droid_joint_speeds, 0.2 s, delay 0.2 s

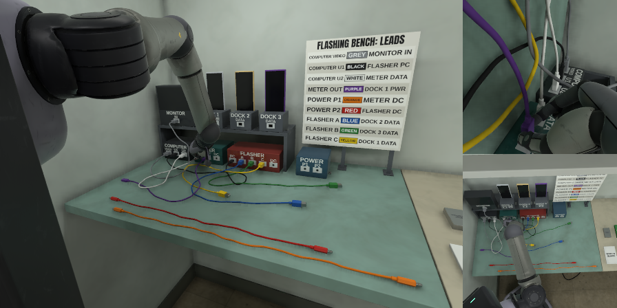R joints 106 16 -12 85 -47 43 -34, 598 -296 35, 58 -39 -71, 55 83 -1, 4, tips 14 29 105, 13 53 105, 6 38 52, -8 36 47. Torso joints 810. Base. Camera -330 -268 362, 94 -13 -33, -16 -99 -5

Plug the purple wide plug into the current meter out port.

[0.00, 0.00, 0.00, 0.00, 0.00, 0.00, 0.00, 1.00, 0.003, 0.016, -0.006, 0.006, -0.017, -0.006, 0.000, 0.000, 0.000, 0.000, 0.000, 0.000, 0.000, 0.000, 0.000, 0.00]
